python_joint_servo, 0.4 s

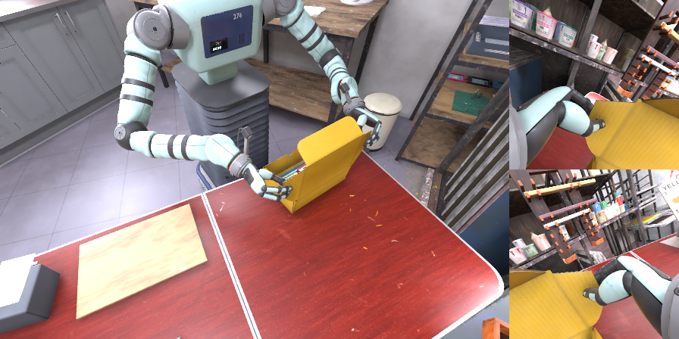R joints 35 43 -32 102 12 -39 135, 626 -147 157, 51 78 -35, 84 -55 0, 0, tips 13 33 104, 18 43 105, 4 45 105. L joints 34 40 -30 102 14 -40 131, 625 143 155, 51 -78 -36, -84 -55 0, 0, tips 13 -32 104, 17 -43 105, 3 -44 105. Torso joints 185. Base. Camera 893 -396 636, -57 34 -75, 55 83 -5
right.servo_j([0.615, 0.743, -0.562, 1.786, 0.215, -0.682, 2.365])
right.gripper.move(0.000)
right.move_thumb(0.013, 0.033, 0.104)
right.move_index(0.018, 0.043, 0.105)
right.move_middle(0.004, 0.045, 0.105)
left.servo_j([0.596, 0.697, -0.523, 1.786, 0.239, -0.697, 2.291])
left.gripper.move(0.000)
left.move_thumb(0.013, -0.032, 0.104)
left.move_index(0.017, -0.043, 0.105)
left.move_middle(0.003, -0.044, 0.105)
torso.move(0.185)
base.move(0.000, 0.000, 0.000)

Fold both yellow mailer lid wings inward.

right.servo_j([0.520, 0.529, -0.494, 1.941, 0.079, -1.135, 2.496])
right.move_thumb(0.015, 0.049, 0.097)
right.move_index(0.017, 0.034, 0.100)
right.move_middle(0.004, 0.039, 0.103)
left.servo_j([0.495, 0.471, -0.457, 1.935, 0.057, -1.122, 2.429])
left.move_thumb(0.014, -0.048, 0.097)
left.move_index(0.017, -0.034, 0.101)
left.move_middle(0.004, -0.038, 0.102)
